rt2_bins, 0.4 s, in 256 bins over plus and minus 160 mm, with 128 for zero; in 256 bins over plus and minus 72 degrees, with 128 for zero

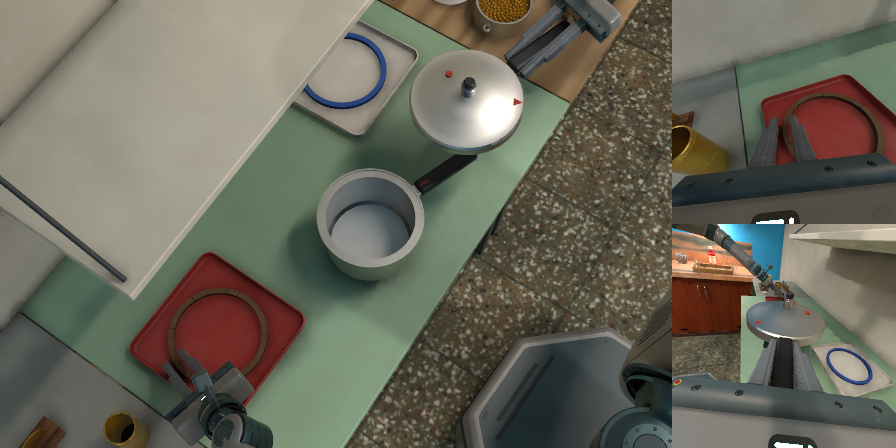R 530 -267 1031, 25 89 -38, 96 -27 0, 28. L 705 468 859, 78 -14 -61, -18 -98 0, 22. Base. Camera 263 538 2251, 25 -29 -92, -79 -61 -3

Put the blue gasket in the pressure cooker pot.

0 128 128 128 128 128 128 253 134 110 169 128 128 126 211 128 128 128
